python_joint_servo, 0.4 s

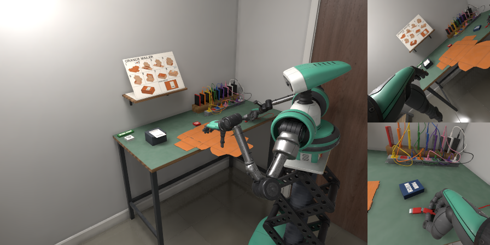R joints 31 89 -53 97 47 -27 94, 504 -507 860, 33 31 -89, 68 -73 0, 2, tips 18 35 106, 18 59 107, 7 45 65, -10 42 58, -22 41 53. L joints 7 48 45 132 85 -97 -6, 370 341 1129, 24 -13 -96, -84 46 -27, 96, tips 15 12 123, 21 -106 124, 4 -106 125, -13 -107 122, -28 -104 102. Torso joints 273. Base. Camera -178 1393 1763, 52 -74 -42, -83 -56 -4
right.servo_j([0.544, 1.557, -0.918, 1.690, 0.812, -0.474, 1.646])
right.gripper.move(0.002)
right.move_thumb(0.018, 0.035, 0.106)
right.move_index(0.018, 0.059, 0.107)
right.move_middle(0.007, 0.045, 0.065)
right.move_ring(-0.010, 0.042, 0.058)
right.move_little(-0.022, 0.041, 0.053)
left.servo_j([0.130, 0.831, 0.777, 2.307, 1.483, -1.685, -0.110])
left.gripper.move(0.096)
left.move_thumb(0.015, 0.012, 0.123)
left.move_index(0.021, -0.106, 0.124)
left.move_middle(0.004, -0.106, 0.125)
left.move_ring(-0.013, -0.107, 0.122)
left.move_little(-0.028, -0.104, 0.102)
torso.move(0.273)
base.move(0.000, 0.000, 0.000)

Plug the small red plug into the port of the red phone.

right.servo_j([0.561, 1.527, -0.916, 1.594, 1.211, -0.353, 1.117])
right.gripper.move(0.000)
right.move_thumb(0.018, 0.037, 0.105)
right.move_index(0.018, 0.056, 0.106)
